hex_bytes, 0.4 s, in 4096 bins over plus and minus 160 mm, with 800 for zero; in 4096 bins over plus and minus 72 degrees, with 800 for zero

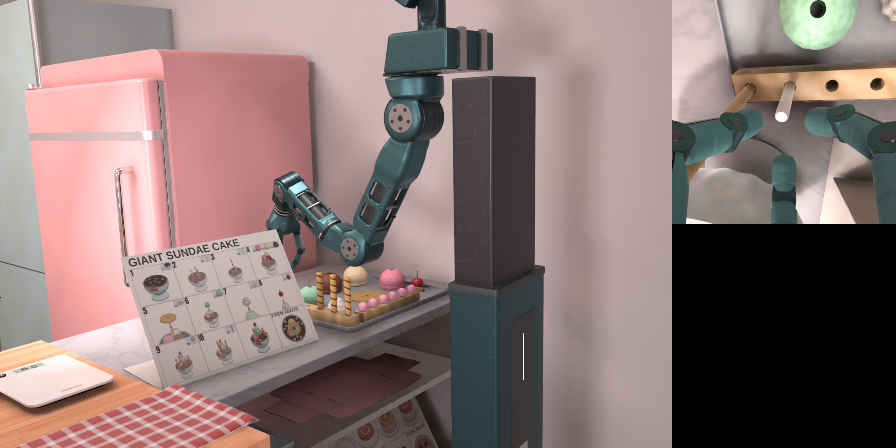R -167 416 1880, -9 99 9, 22 11 -97, 35, tips 0 -26 152, 22 13 153, -22 13 152. Base. Camera 563, -1 16 99, 100 4 0

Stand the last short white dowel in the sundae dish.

7F87BE88C7F78127F1C4C800800800800800800800800800800800800
